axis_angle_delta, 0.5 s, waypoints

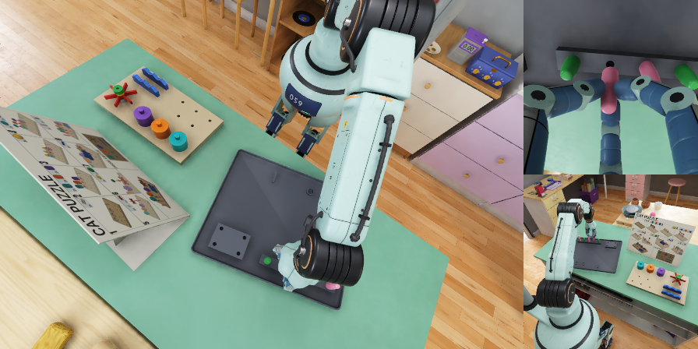R 580 261 84, 0 0 -100, 17 99 0, 9, tips 0 -14 145, 10 6 144, -10 6 144. Base. Camera 697 154 688, -41 -13 -90, -57 81 14

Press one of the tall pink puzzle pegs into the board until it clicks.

position: -2.7 -6.3 3.6; gripper: 0.0; thumb: 0.0 1.7 -0.9; index: -2.1 -1.2 -1.5; middle: 2.1 -1.2 -1.5
